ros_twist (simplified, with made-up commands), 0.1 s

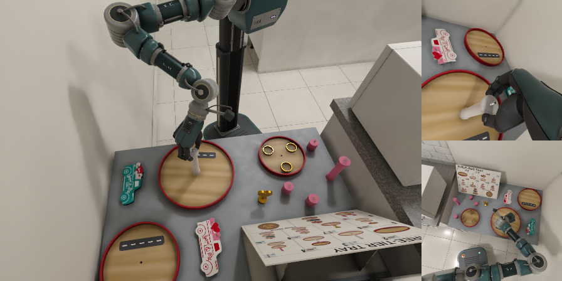R 392 -473 926, 1 0 -100, 39 -92 0, 31, tips 12 21 124, 23 67 125, 7 68 125, -10 43 57, -22 41 52. Base. Camera 791 -610 1579, -51 27 -81, 50 87 -3

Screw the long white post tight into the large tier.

twist: {linear: {x: -0.011, y: -0.003, z: -0.003}, angular: {x: 0.02, y: 0.03, z: -1.33}}
gripper: {position: 0.015}
thumb: {thumb_x: 0.012, thumb_y: 0.012, thumb_z: -0.001}
index: {index_x: 0.001, index_y: -0.014, index_z: -0.004}
middle: {middle_x: 0.000, middle_y: 0.000, middle_z: 0.000}
ring: {ring_x: 0.000, ring_y: 0.000, ring_z: 0.000}
little: {little_x: 0.000, little_y: 0.000, little_z: 0.000}
cmd_vel: {linear: {x: 0.000, y: -0.001}, angular: {z: -0.01}}
